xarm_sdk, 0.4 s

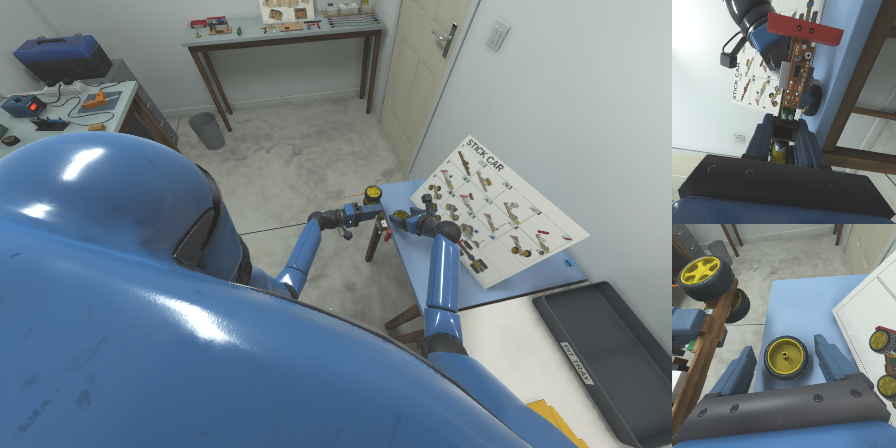R 614 56 837, 45 62 -65, 81 -59 0, 81. L 561 143 863, 68 -73 0, 0 0 -100, 32. Base. Camera 88 35 1556, 43 26 -86, 52 -86 0
right.set_servo_cartesian([614.5, 56.0, 837.3, -179.8, -49.7, 54.0])
right.set_gripper_position(736)
left.set_servo_cartesian([561.1, 142.6, 863.3, -89.8, 0.0, -137.3])
left.set_gripper_position(287)
base.move(0.0, 0.0, 0.0)

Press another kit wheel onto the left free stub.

right.set_servo_cartesian([613.8, 54.7, 875.1, -180.9, -36.6, 57.9])
right.set_gripper_position(234)
left.set_servo_cartesian([560.8, 142.5, 863.8, -89.8, 0.1, -137.3])
left.set_gripper_position(0)
